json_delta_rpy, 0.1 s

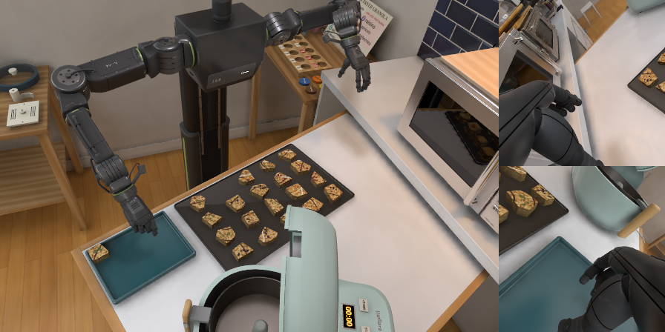R 455 -470 70, 0 8 -100, 99 16 1, 32, tips 12 8 104, 13 70 105, 5 37 62, -8 34 55, -18 33 50. L 401 299 297, 0 -1 -100, -100 0 0, 81, tips 13 10 103, 18 -89 104, 3 -90 105, -11 -90 102, -24 -88 86. Base. Camera 1141 -608 991, -58 40 -71, 53 85 5

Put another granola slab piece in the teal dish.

{"right": {"position": {"x": 3.8, "y": 24.1, "z": -1.7}, "rotation": {"roll": -0.6, "pitch": 0.0, "yaw": 1.3}, "grip": 0.41}}
